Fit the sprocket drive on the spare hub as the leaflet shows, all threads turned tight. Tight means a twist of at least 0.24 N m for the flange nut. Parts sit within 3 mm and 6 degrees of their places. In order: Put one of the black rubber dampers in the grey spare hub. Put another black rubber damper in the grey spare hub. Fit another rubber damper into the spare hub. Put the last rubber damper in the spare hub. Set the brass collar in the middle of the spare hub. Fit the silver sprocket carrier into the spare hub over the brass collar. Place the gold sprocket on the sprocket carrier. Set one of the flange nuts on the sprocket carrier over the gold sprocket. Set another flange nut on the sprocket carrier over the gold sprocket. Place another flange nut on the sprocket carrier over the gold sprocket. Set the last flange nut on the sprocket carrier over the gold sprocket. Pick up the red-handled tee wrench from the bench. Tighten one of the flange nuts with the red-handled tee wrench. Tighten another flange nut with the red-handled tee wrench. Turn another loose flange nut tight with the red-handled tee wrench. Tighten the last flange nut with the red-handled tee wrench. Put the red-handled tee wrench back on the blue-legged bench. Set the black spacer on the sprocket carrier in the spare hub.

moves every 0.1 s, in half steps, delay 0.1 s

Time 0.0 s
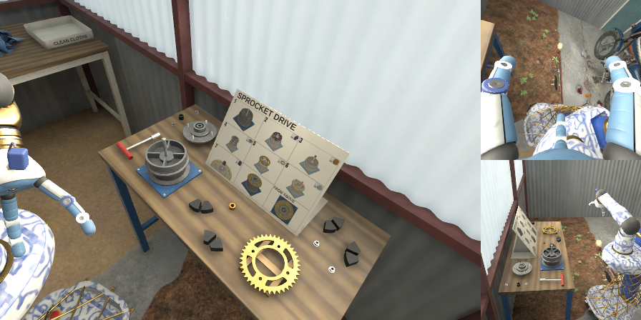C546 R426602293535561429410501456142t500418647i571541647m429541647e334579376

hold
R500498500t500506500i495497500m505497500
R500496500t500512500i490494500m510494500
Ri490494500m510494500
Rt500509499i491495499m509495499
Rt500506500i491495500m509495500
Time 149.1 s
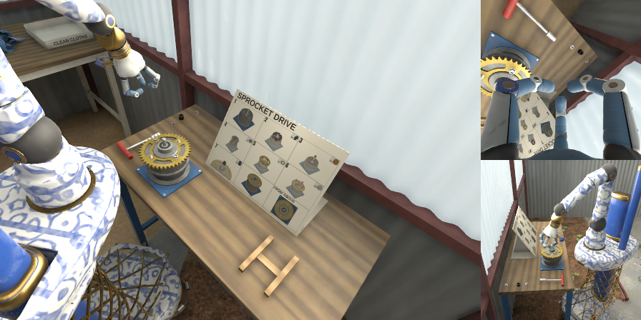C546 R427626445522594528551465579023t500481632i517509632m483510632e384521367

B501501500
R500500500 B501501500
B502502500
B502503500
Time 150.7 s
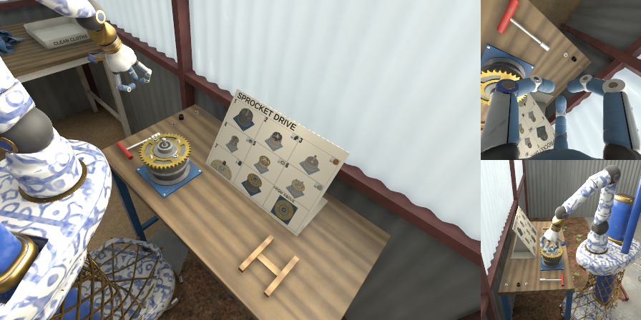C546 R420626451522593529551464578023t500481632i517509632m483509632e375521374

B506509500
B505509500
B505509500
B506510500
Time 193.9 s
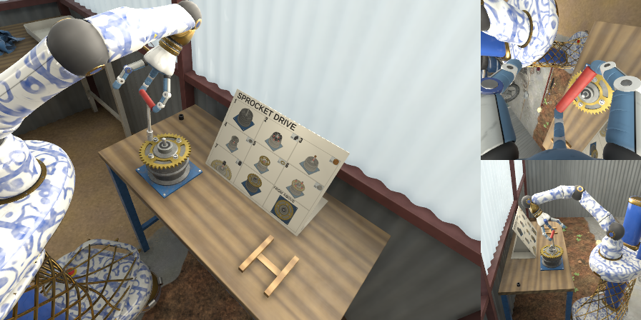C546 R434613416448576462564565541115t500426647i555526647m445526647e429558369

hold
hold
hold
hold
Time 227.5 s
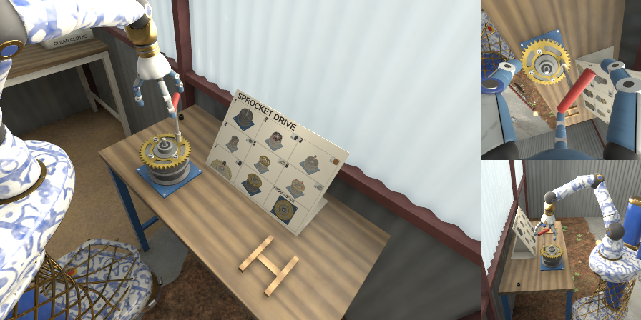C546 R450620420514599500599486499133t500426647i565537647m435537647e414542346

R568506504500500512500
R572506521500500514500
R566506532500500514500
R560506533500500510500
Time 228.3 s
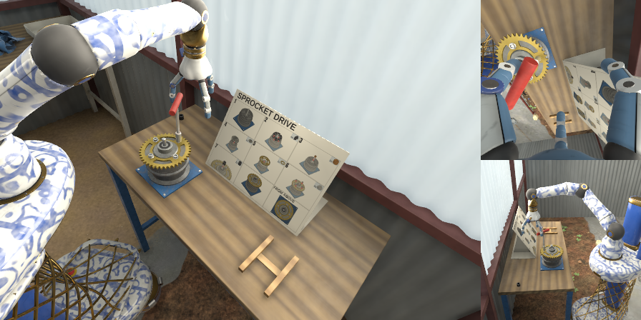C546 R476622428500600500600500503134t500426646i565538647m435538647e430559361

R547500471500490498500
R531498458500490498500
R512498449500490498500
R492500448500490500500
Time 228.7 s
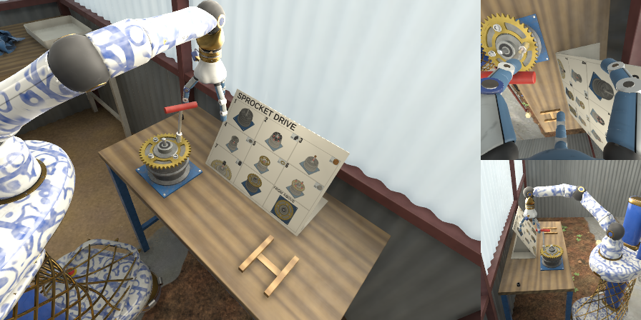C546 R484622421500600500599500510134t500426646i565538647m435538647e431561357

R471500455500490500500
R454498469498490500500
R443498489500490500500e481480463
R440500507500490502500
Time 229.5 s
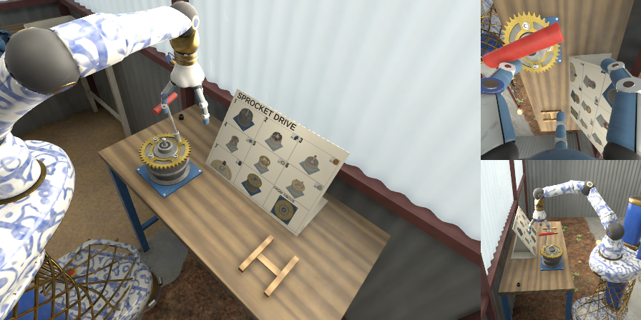C546 R467622420501600500597499525133t500427647i565538647m435538647e427555351

R515500563500490500500
R532500556500490500500
R547502538500490500500
R554502518502490500500
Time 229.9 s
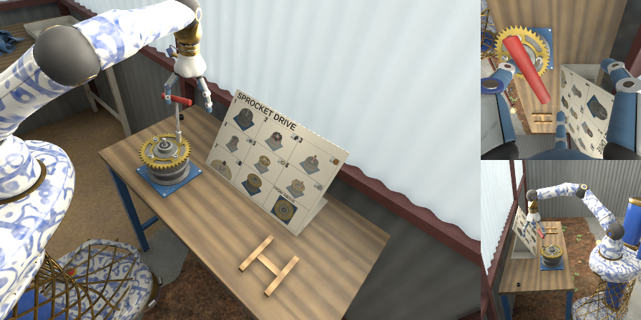C546 R471622432500600500595500532133t500426646i565538647m435538647e431560363

R555500496502490498500
R548500477500490498500
R534500461500490498500
R518500450500490498500
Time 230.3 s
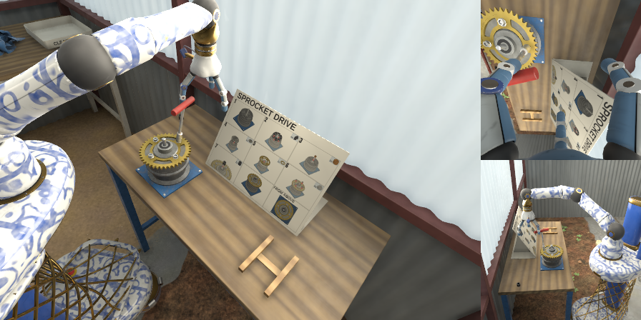C546 R482622431500600500592500539134t500425646i565538647m435538647e433564364

R496498449500490500500
R475498452500490500500
R457500465500490500500
R445498479500490500500
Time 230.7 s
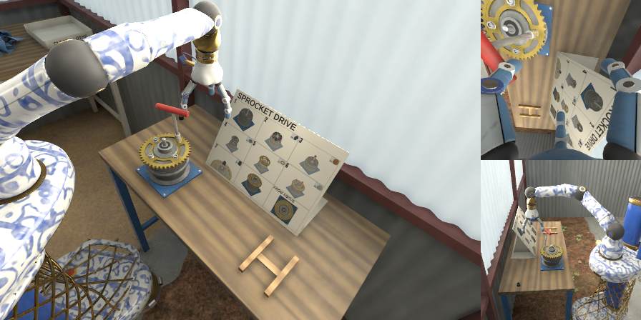C546 R480622420501600501589499546133t500426647i565538647m435538647e431560353

R439498501498490502500
R440500521500490502500
R449500541500490502500
R465500555500490500500
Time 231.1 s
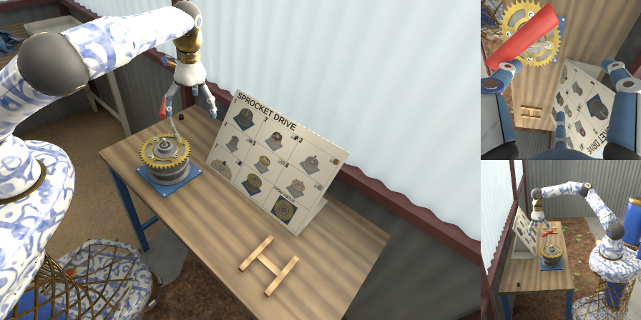C546 R467622422501600500585499552133t500427647i565538647m435538647e428556351

R484500564500490500500
R504500563500490500500
R526500555500490500500
R540500543502490500500
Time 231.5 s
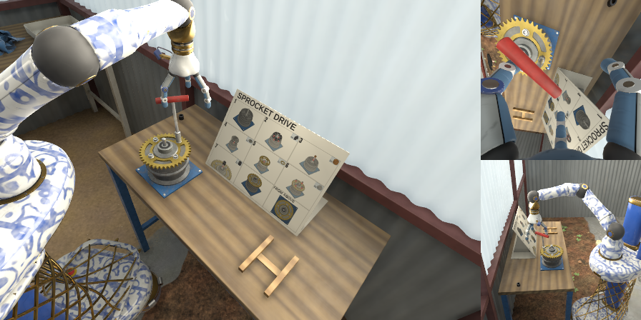C546 R465622434501600500581500559133t500426647i565538647m435538647e430559363

R549502524502490500500
R554502502500490500500
R549500481500490498500
R540500466500490498500
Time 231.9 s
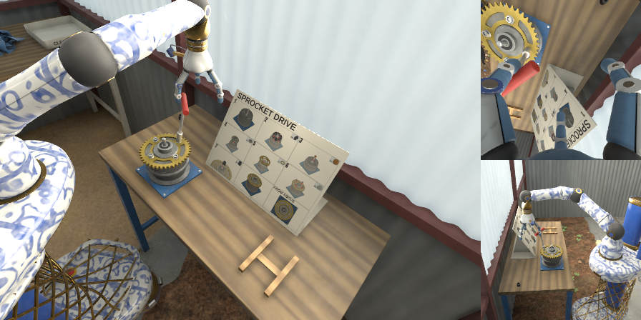C546 R476622438500600500576500565134t500425646i565538647m435538647e433565368

R519498452500490498500
R502498446500490500500
R480498448500490500500e495488439
R462500456500490500500
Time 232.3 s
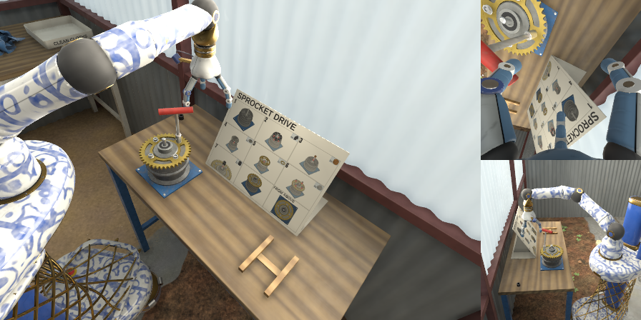C546 R479622428500600501571499570133t500426647i565538647m435538647e433563358

R445500473500490500500
R436500492500490500500
R439498517500490502500
R444500534500490502500
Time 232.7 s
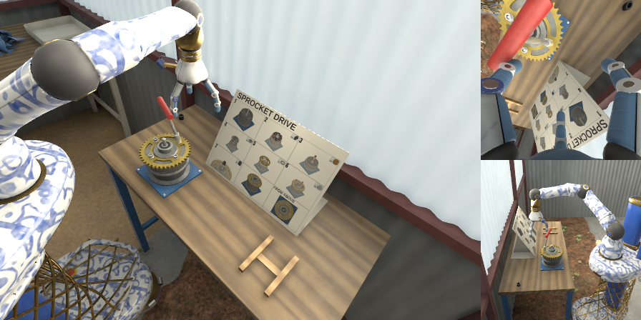C546 R467622424501600501566499575133t500427647i565538647m435538647e430559351

R458500550500490502500
R475500559500490502500
R498500562500490500500
R517500559500490500500
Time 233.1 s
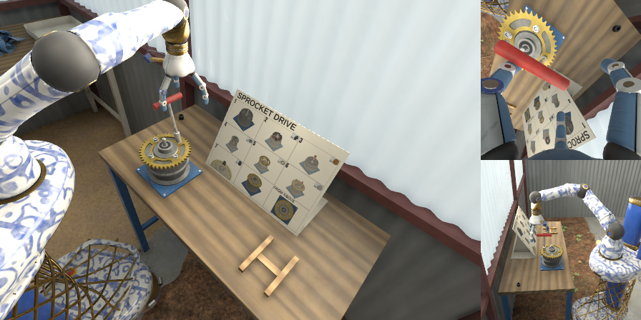C546 R460622435500600500560500580133t500427647i565538647m435538647e431560360

R533500546500490500500
R542500531500490500500
R532500515
hold
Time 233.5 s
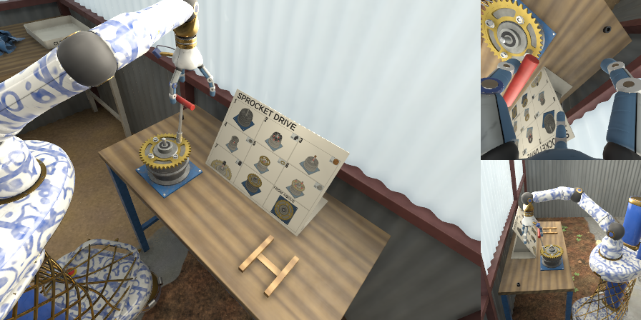C546 R467622443500600500554500584134t500425646i565538647m435538647e433564370

hold
hold
R522500491500496498500
R542500480500492500500
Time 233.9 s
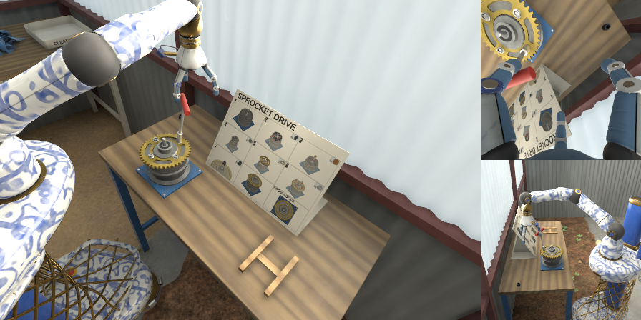C546 R468622443500600500554500584134t500426646i565538647m435538647e433564370

R542500466500490500500
R527500456500490500500
R504500448500490498500
R484500445500488500500
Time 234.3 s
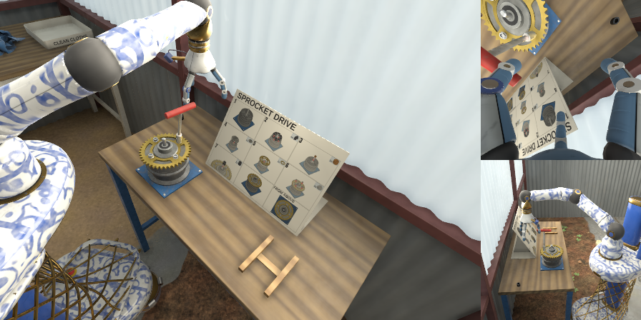C546 R475623436500600500548500588133t500426646i565538647m435538647e434565364

R465498452500488500500
R451498466500490500500
R437500486500490502500e490488462
R435500504500490502500
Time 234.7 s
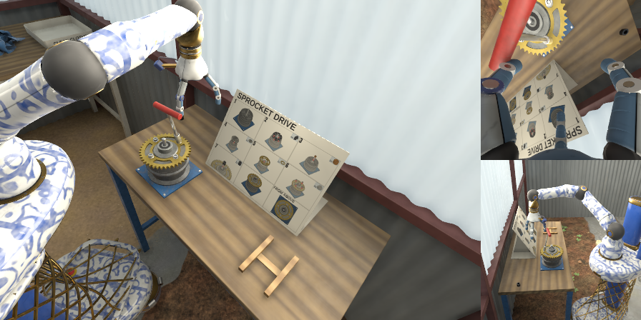C546 R467623427501600501541499591133t500427647i565538647m435538647e431561352

R441500525500490502500
R451498543500490502500
R469500556500490502500
R489500559500490500500
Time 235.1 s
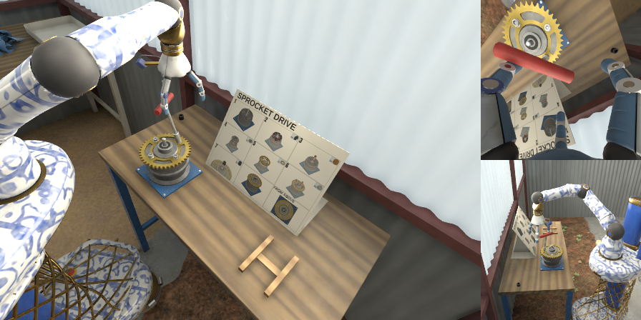C546 R455623433500600501533499594133t500427647i565538647m435538647e431560357

R503500549500492500500
R508500530
R505498493500498500500
R504494460
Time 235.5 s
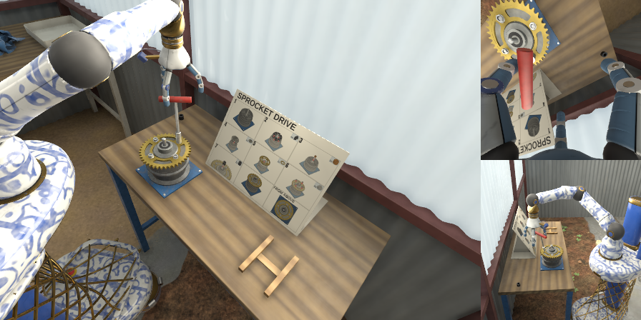C546 R456623441500600500529500596134t500426646i565538647m435538647e432561362

R509490439
R519492432
R516494446
R507496467500500500500
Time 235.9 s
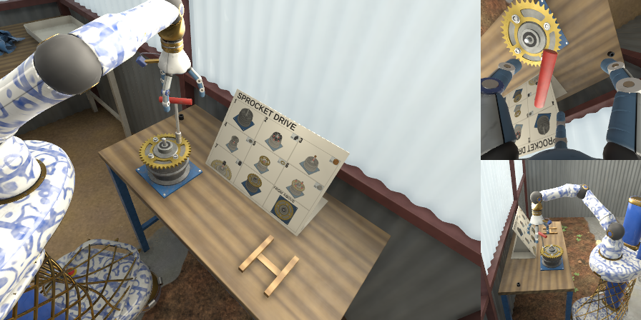C546 R458621429500600501529499596133t500426646i565538647m435538647e430559351

R500498486
hold
hold
R500500500
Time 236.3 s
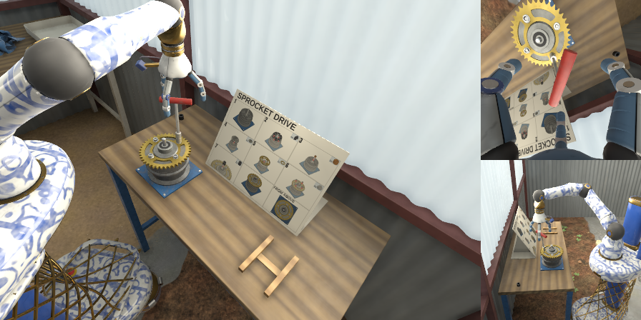C546 R459621426500600501528499596133t500426646i565538647m435538647e429559350

hold
hold
R497496495490486500500
R494494489482472501500
R493494481477468503500e504502525
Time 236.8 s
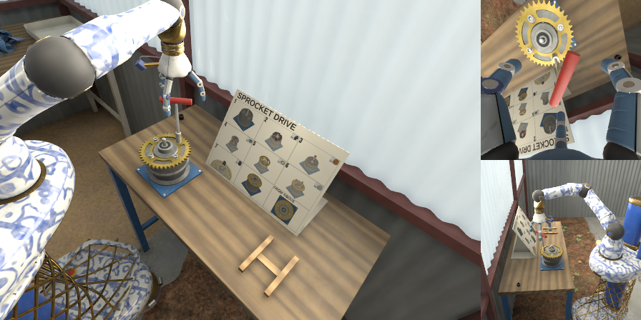C546 R458620425500600494519506598133t500426646i565538647m435538647e429558352

R492494472477470503500e504504515
R493496469486482502500e498498498
R494498473494492501500
R498498484
